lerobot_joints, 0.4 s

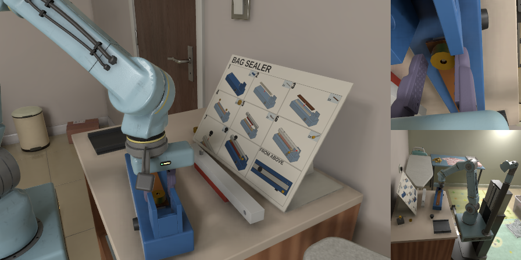R joints 46 11 4 120 -17 58 -137, 346 -258 80, -1 1 -100, -99 16 1, 31. Torso joints 414. Base. Camera 211 -688 398, 43 81 -40, 88 -48 -2
{"j1.pos": 45.8, "j2.pos": 11.4, "j3.pos": 4.3, "j4.pos": 119.6, "j5.pos": -16.7, "j6.pos": 58.0, "j7.pos": -136.8, "grip.pos": 44, "t1.pos": 413.8, "forward.pos": 0.0, "left.pos": 0.0, "turn_left.pos": 0.0}

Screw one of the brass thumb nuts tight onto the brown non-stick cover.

{"j1.pos": 39.9, "j2.pos": 11.3, "j3.pos": -1.4, "j4.pos": 119.8, "j5.pos": -14.4, "j6.pos": 57.8, "j7.pos": -97.2, "grip.pos": 1, "t1.pos": 413.8, "forward.pos": 0.0, "left.pos": 0.0, "turn_left.pos": 0.0}
